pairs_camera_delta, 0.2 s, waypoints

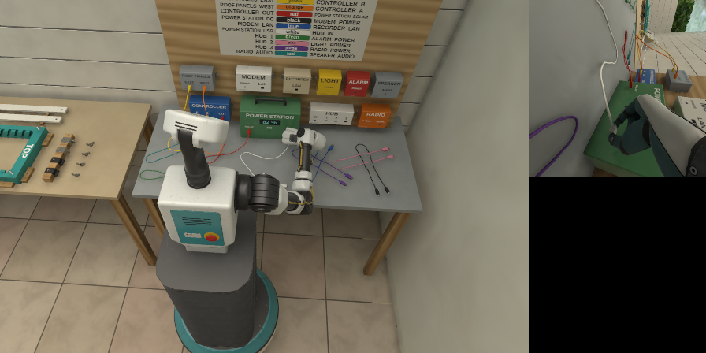R 119 -187 1748, 2 -22 98, -100 -5 1, 5, tips 15 32 124, 16 60 126, 6 45 63, -10 43 56, -22 42 51. Base. Camera 2168, 1 -60 -80

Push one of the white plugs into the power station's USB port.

position x=-1 y=-5 z=+4 rotation rx=-0.9 ry=+0.5 rz=+0.6 grip=-5 thumb thumb_x=+1 thumb_y=+8 thumb_z=-2 index index_x=+1 index_y=-9 index_z=-3 middle middle_x=+0 middle_y=+0 middle_z=+0 ring ring_x=+0 ring_y=-1 ring_z=+0 little little_x=+1 little_y=-1 little_z=+1 | base forward=+0 left=+0 turn_left=+0.0
